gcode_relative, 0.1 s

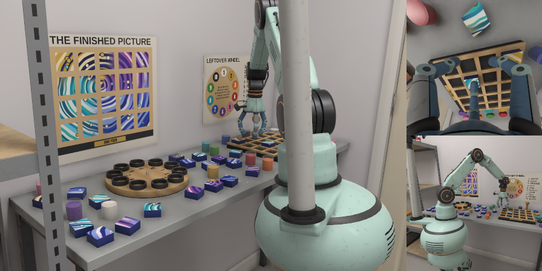R 301 -442 938, -1 0 -100, 56 -83 0, 61, tips 0 -38 147, 34 19 147, -33 19 147. Base. Camera -272 890 1297, 50 -83 -25, -85 -52 2

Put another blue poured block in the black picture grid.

G91 G1 X7.8 Y16.8 Z-4.7 A-0.1 B0.1 C-2.5 S61.1
